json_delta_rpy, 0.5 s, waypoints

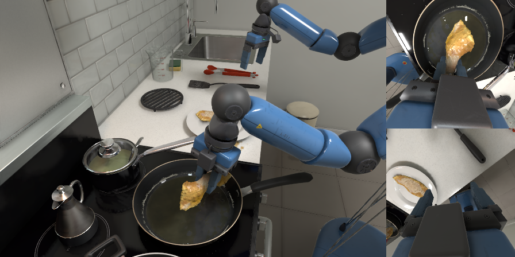R 696 -81 168, 14 3 -99, -25 -96 -6, 94. L 547 540 108, 18 12 -98, 98 -8 17, 24. Camera 319 929 585, 45 -68 -58, -84 -54 -2

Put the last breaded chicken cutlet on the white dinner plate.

{"right": {"position": {"x": 0.3, "y": 0.1, "z": 0.1}, "rotation": {"roll": 0.2, "pitch": 0.3, "yaw": 0.4}}, "left": {"position": {"x": 3.2, "y": -7.5, "z": 24.4}, "rotation": {"roll": 3.2, "pitch": -4.7, "yaw": -0.2}, "grip": 0.24}}
